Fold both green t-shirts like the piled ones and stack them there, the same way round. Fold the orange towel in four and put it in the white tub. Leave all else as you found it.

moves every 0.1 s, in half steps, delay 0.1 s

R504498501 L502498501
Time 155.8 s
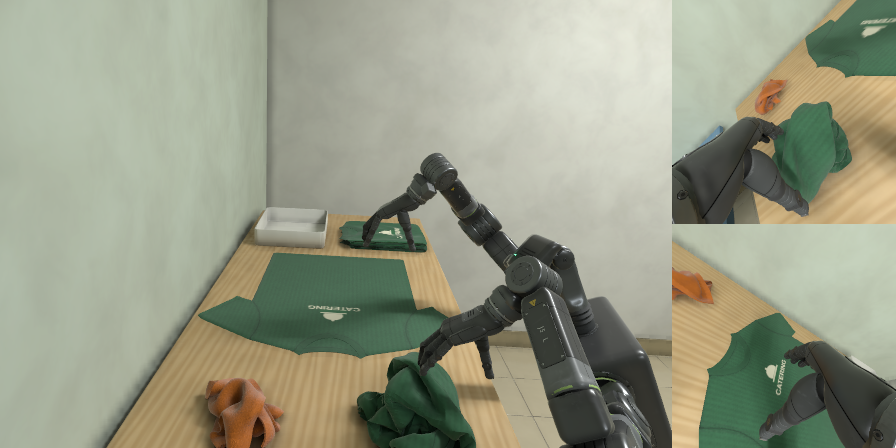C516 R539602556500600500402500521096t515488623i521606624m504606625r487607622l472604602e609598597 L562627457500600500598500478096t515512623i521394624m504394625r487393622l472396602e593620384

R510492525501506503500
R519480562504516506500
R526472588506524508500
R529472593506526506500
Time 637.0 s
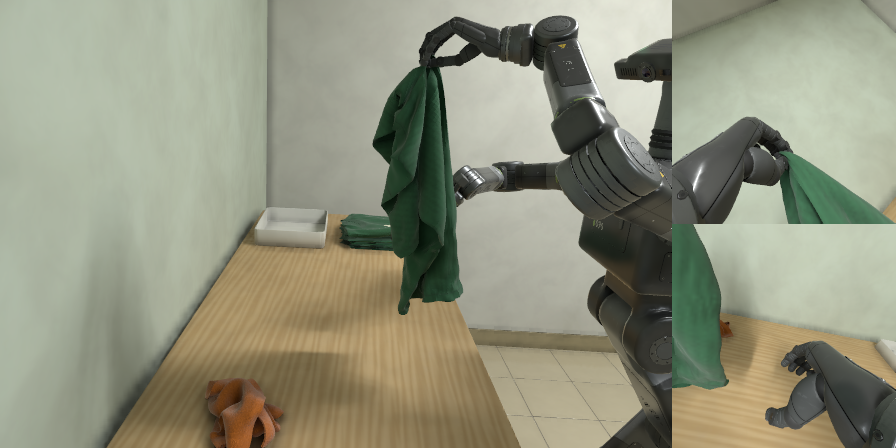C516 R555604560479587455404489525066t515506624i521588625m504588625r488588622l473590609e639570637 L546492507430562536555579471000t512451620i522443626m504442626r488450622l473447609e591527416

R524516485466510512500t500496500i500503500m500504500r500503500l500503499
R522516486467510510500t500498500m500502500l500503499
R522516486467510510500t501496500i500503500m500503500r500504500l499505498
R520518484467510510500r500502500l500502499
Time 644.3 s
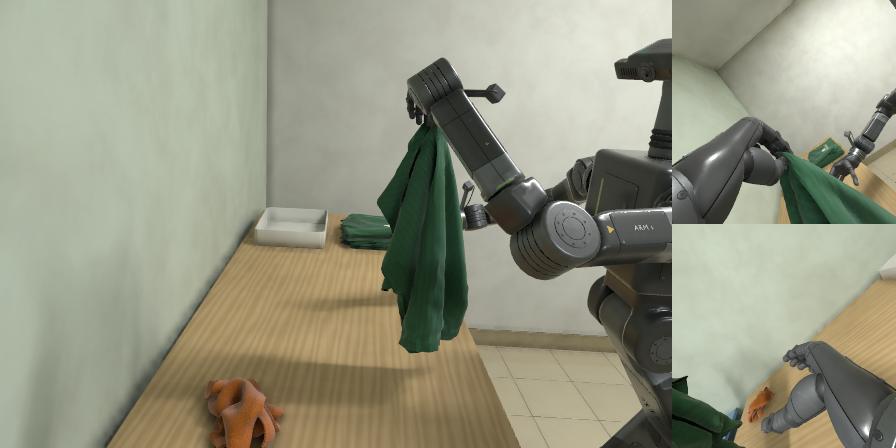C516 R559598579449509414414500551089t515494624i521599625m504599625r487600621l472598606e677589635 L551521514509574566490567426000t511451620i522444625m504441627r488450622l473447609e582554427

hold
hold
hold
hold
R500496494497494501500t500501500i500499500r500499500l500501500 L505498493498510506500
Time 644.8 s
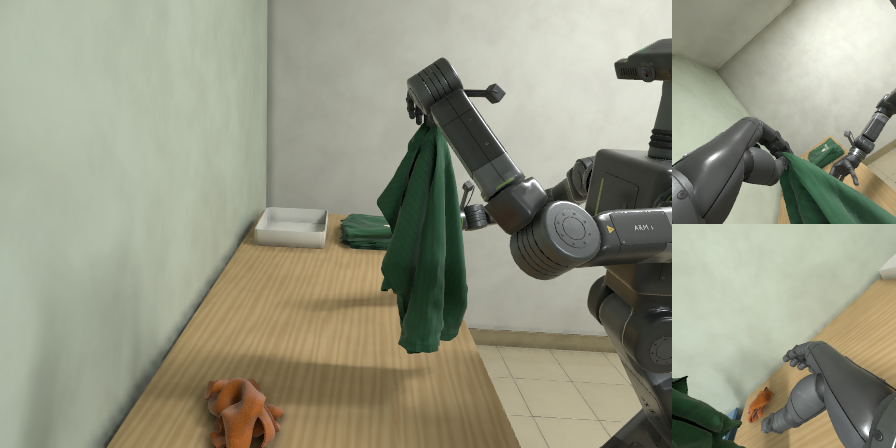C516 R559598579449509414414500551089t515494624i521599625m504599625r487600621l472598606e677589635 L551521514509574566490567426000t511451620i522444625m504441627r488450622l473447609e582554427

R499494491497488501500t500503500i500497500m500497500r500497500l500499500 L509498493496518511500
R500492489497486501500t500506501i500497501m500499500 L508498494495522515500
R500492489498486499500t500502500i500498500m500498500l499500500 L510500495495522515500
R500492489498486499500t500503500i500498500r500498500l500499501 L510498495495522515500
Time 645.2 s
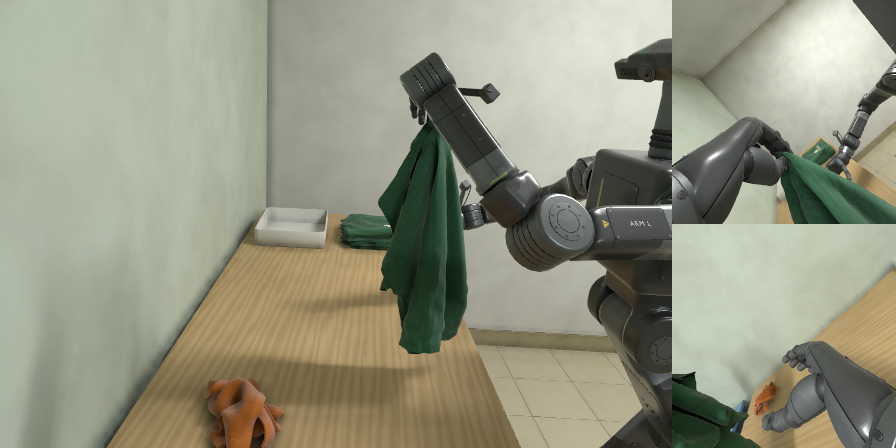C516 R559597578456507411410500544084t515498625i521596626m504597625r487597621l473597606e675588636 L552521513511577563476563427000t511451620i522444625m504441627r488450622l473447609e582552430

R500492489500486500500t500510501i500494500m500497500r500497500l500498501 L511498493495522515500e497476520
R500492489499486502500t500502500i500498500m500496500r500497500l501500500 L509498493494522517500e500476517
R500492489497486501500t500508501i500496501r500496500l500497501 L509498493496520518500
R500492489498486499500t500497499i500499500 L510498495495520515500
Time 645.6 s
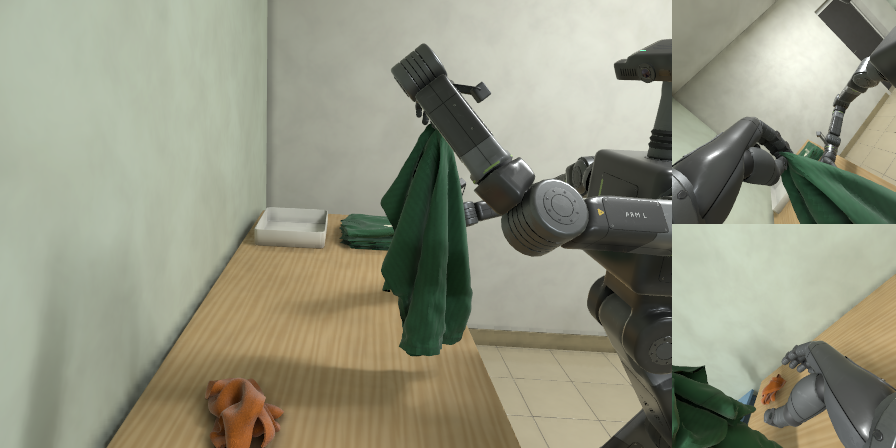C516 R559596576465506406406500535074t515504625i521592626m504594625r488594621l473596606e671584638 L553522512511581558458557429000t510451620i522444625m504441627r488450622l473447609e581548434

R501492490500486500500t500501500r500497500l500496502 L510498495495522515500
R501492492499486502500t500511500i500493500m500496500 L510500495495522515500
R499492491497488501500t500501500i500499500m500495500r500497500l500497501 L511498493495522515500
R500492489498488499500t500503500i500499500m500498500 L511498493495522515500
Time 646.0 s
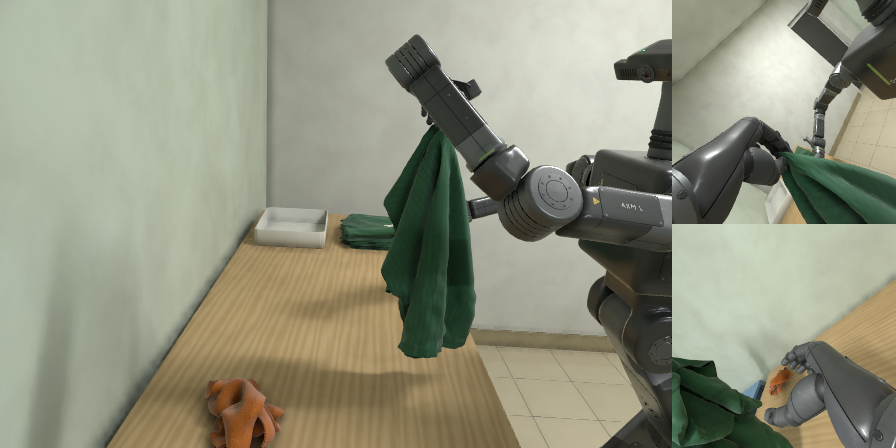C516 R559595574475505403403500525066t515509625i521588626m504591625r488591621l472593608e668581639 L555522511511584554441549436000t510451620i522445625m504441627r488450622l473447609e580543439

R500492487500486500500t500509499i500495500m500496500r500497500l500497501e477484505 L511498493495522515500e504470514
R500492489499486502500t500497500i500501500m500499500e478486503 L510500495495520515500e506466508
R499492491497486501500t500506500i500496500m500496500r500497500l500497501e479494499 L509500493495520515500e507466509
R500492489498486499500t500495499i500500499 L509500493495522515500e507472515
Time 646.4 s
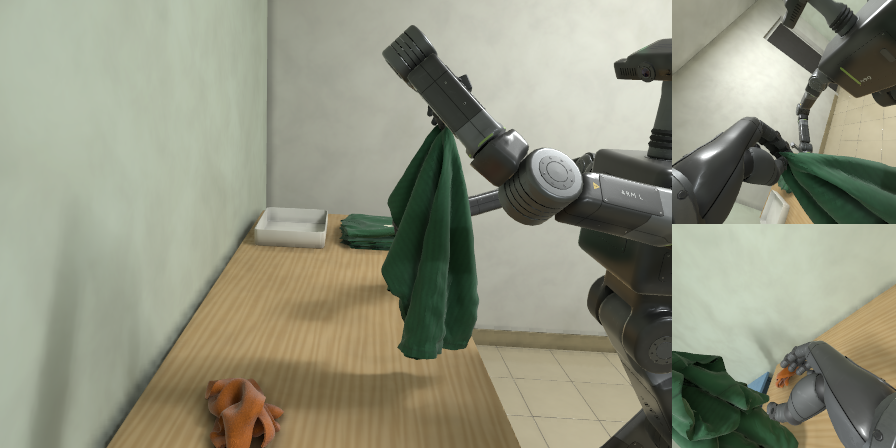C516 R559593572484504401401500516061t515511625i521586626m504588625r488588621l472590609e663579640 L556523511509587549427539444000t510451620i522445625m504441627r488450622l473447609e581538442

R500492489498486499500t500499499i500500499r500497500l500497500 L511498493495522515500
R500492489500486500500i500501500 L512498496495522515500
R500494487500486500500t500506500i500497500m500497500r500497500l500498500 L510500495495520515500e509472512
R500492489497486501500t500501500i500499500m500499500l500499500 L511500493497520516500e510466501
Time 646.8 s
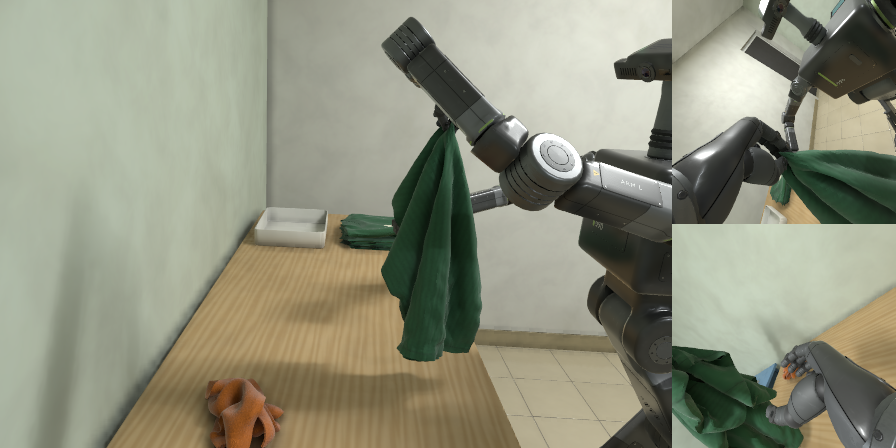C516 R559592571494503400400501506061t515510624i521586625m504585625r488585621l472586609e659579639 L558523510507589545417530454000t510451620i522445625m504441627r488450622l473447609e582532446

R500492487497486501500t500508500i500495500m500498500r500497500l500498500 L511498493497522516500e518454498
R500492487500488500500t500499500i500498500m500498500 L511498493494522517500e521442501
R500492489500488500500t500504500i500497500r500497500l500497500e478496496 L511498493494522517500e525436500
R500492489497486501500t501512498i500493499m500495499e476498496 L513500494495522515500e531432502
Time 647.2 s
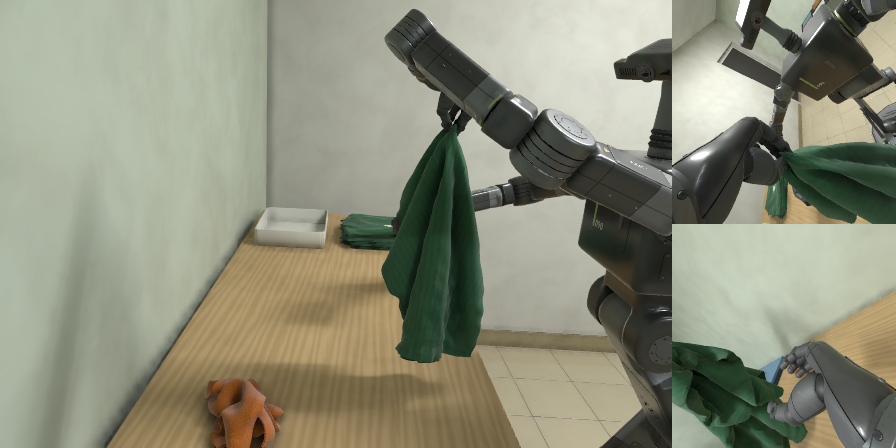C516 R558591568505502400400501495053t515515624i521582625m504583625r488582621l472584609e655580638 L559524509503591541407517469000t510451620i522445625m504441627r488450622l473447609e585523446

R500492489497486501500t500499500i500499500m500499500 L511500493495518513500e533434507
Rt500505500i500496500m500497500 L505498493497510508500e525458509
Rt499493501i500502501m500499501 L502498494499504504500
Rm500499500
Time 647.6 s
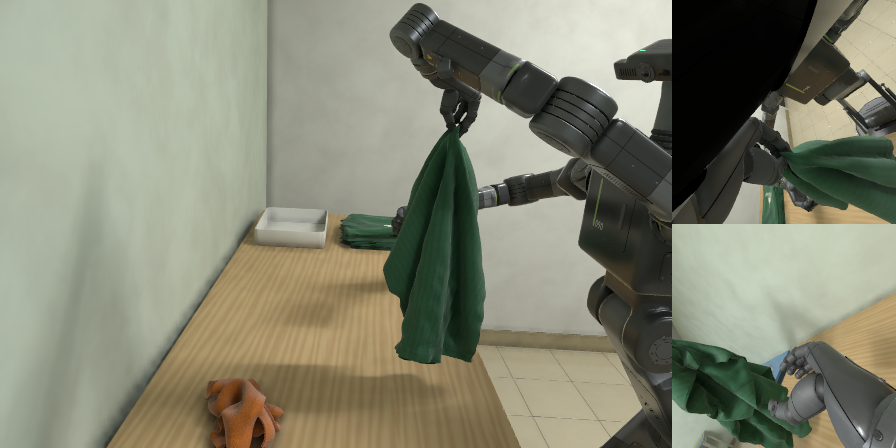C516 R558590567512500401401500488045t515519624i521578625m504580625r488580621l472582609e651580637 L560524508500592538403509479000t510451620i522445625m504441627r488450622l473447609e591511446

hold
hold
hold
hold
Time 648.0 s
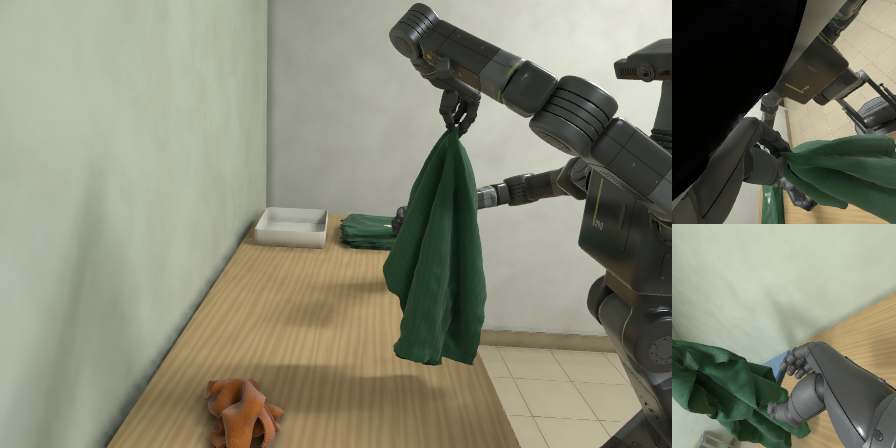C516 R558590567512500401401500488050t515515625i521580626m504579625r488580621l472582609e651580637 L560524508500593538403509479000t510451620i522445625m504441627r488450622l473447609e591510446

L505498498
hold
hold
hold
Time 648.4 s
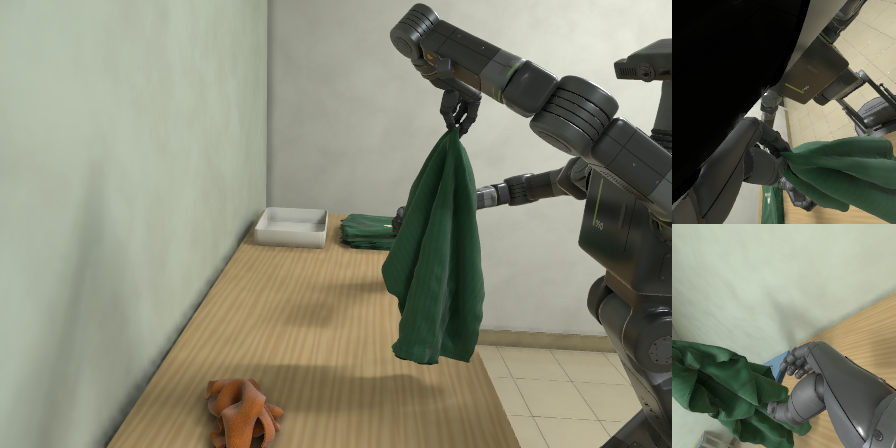C516 R558590567512500401401500488050t515515625i521580626m504579625r488580621l472582609e651580637 L561524508500593538403509479000t510451620i522445625m504441627r488450622l473447609e591510446

hold
hold
hold
hold
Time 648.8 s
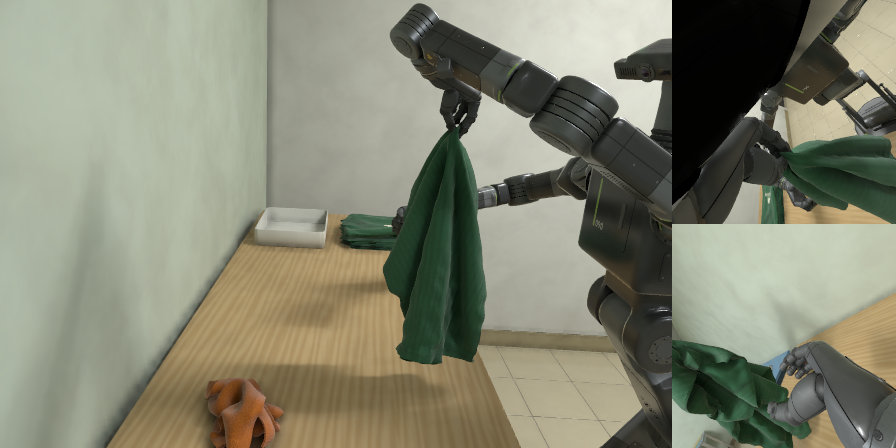C516 R558590567512500401401500488050t515515625i521580626m504579625r488580621l472582609e651580637 L561524508500593538403509479000t510451620i522445625m504441627r488450622l473447609e591510446

hold
hold
hold
hold
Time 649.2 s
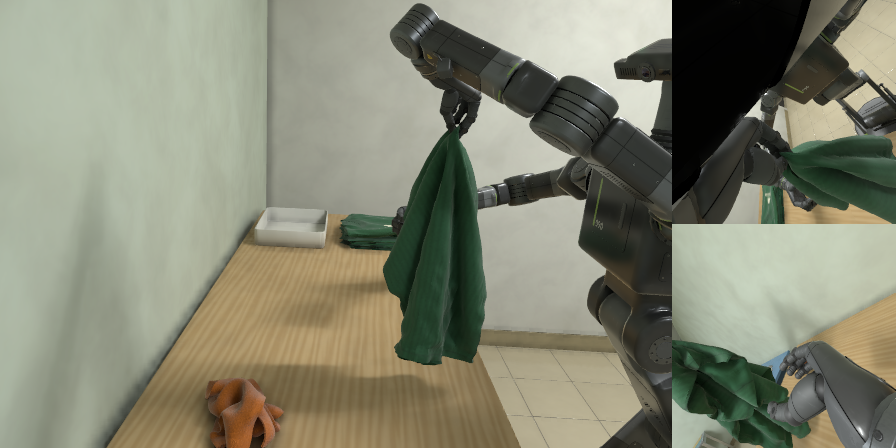C516 R558590567512500401401500488050t515515625i521580626m504579625r488580621l472582609e651580637 L561524508500593538403509479000t510451620i522445625m504441627r488450622l473447609e591510446

hold
hold
hold
hold
hold
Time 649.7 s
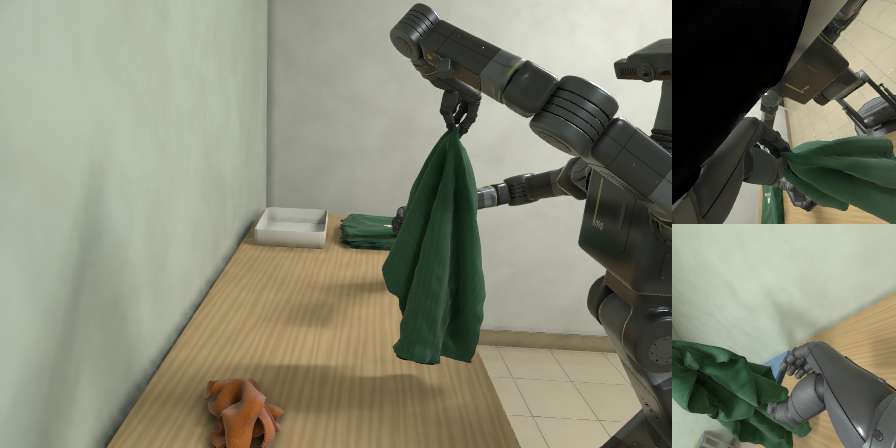C516 R558590567512500401401500488050t515515625i521580626m504579625r488580621l472582609e651580637 L561524508500593538403509479000t510451620i522445625m504441627r488450622l473447609e591510446

hold
hold
hold
R488496481498490493500t500501500i500499500m500499500r500499500
R474496465494478487500t500502500i500498500m500498500r500497500l500498500e436500482
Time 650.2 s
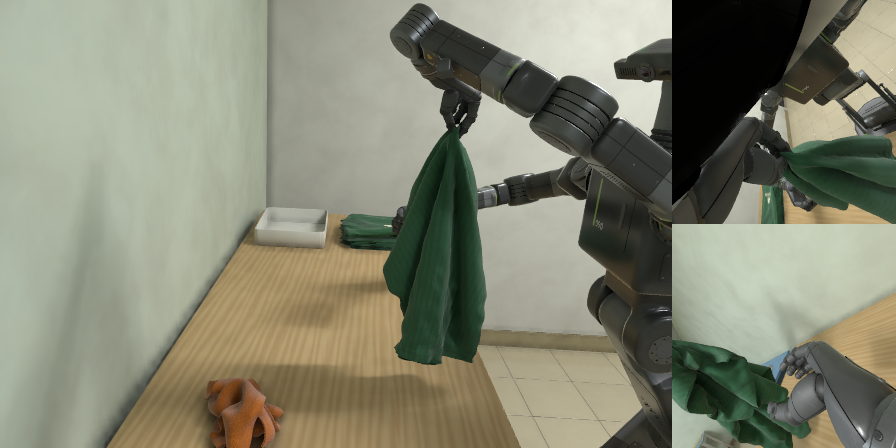C516 R558590567513500401401501487050t515515625i521580626m504579625r488580621l472582609e651580637 L561524508500593538403509479000t510451620i522445625m504441627r488450622l473447609e591510446

R467496455493474483500t501505500i500497500m500499500e416482479
R467498456495474483500t500502500m500498500l500499500e416466479
R468498457495476483500t500503499i500497499r500499500l500498500e416464473
R470498458495476483500t500501500m500498500r500498500e414462466
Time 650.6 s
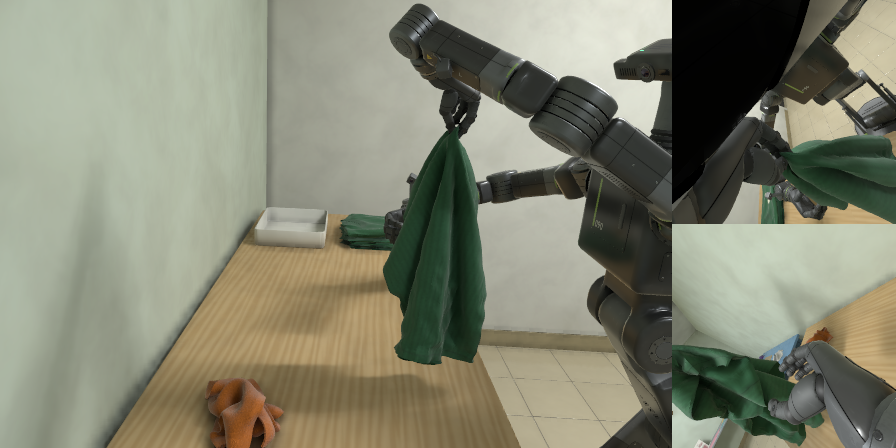C516 R552590558531493405406511469044t515518625i521577626m504577625r488578621l472580609e636577633 L560524508500593538403509479000t510451620i522445625m504441627r488450622l473447609e591511446

R472496458495476483500i500499500m500498500l500498500e415464458
R472498458495474483500i500499500m500498500r500498500l500498500e414464449
R470498458495474483500t500503500i500498500m500499500e414464438
R469500455495476483500t500501500m500498500r500498500e413466427
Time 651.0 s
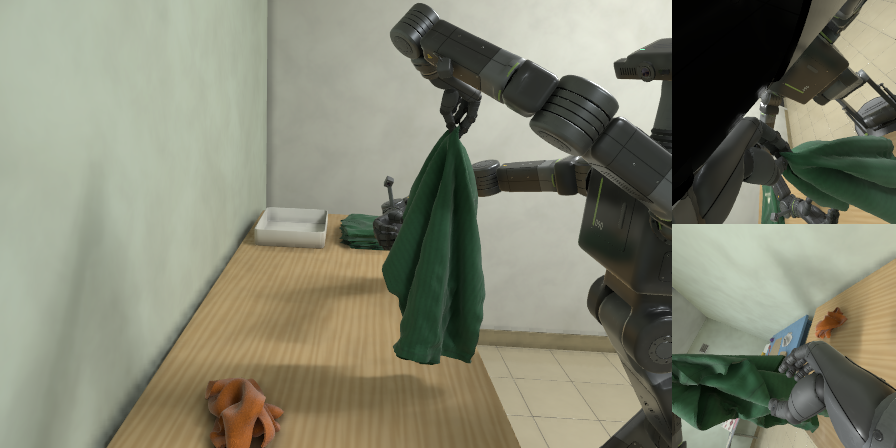C516 R546590550546484413415521451041t515519625i521575625m504575625r488576621l472578609e618570625 L561524508500593538403509479000t510451620i522445625m504441627r488450622l473447609e591510446

R471500456495476483500t500504499i500498500m500499500l500498500e414466413
R475498455496476486500t500500499i500499500m500499500e423470405
R497490454499484491500t500499500e457472442
R523486453i500501500
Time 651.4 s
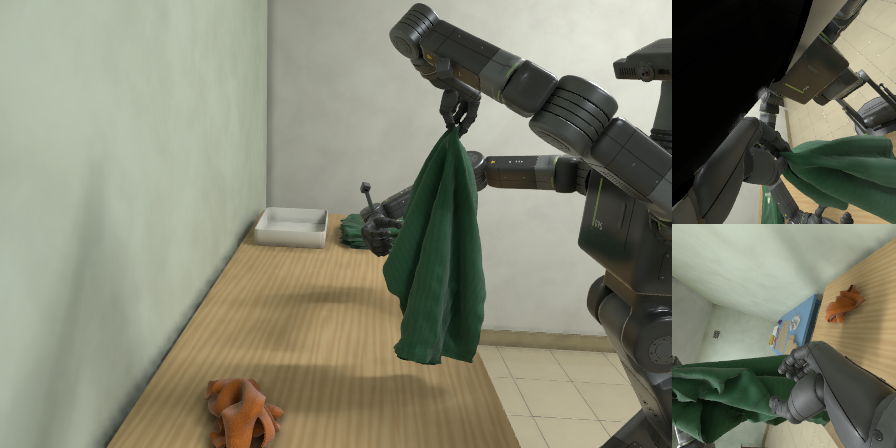C516 R540589543557476421426527438036t515522624i521573625m504574625r488574621l472576609e600563608 L560524508500593538403509479000t510451620i522445625m504441627r488450622l473447609e591510446

R539484454
R540482459
R524488473t500501500
R508496488
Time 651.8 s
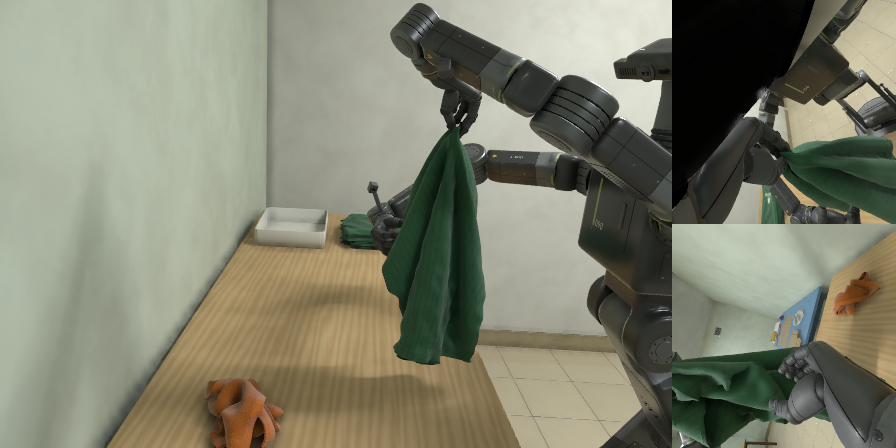C516 R546586533559475423428528436039t515520624i521574625m504574625r488574621l472576609e601557609 L561524508500593538403509479000t510451620i522445625m504441627r488450622l473447609e591510446

R501500496
hold
hold
hold
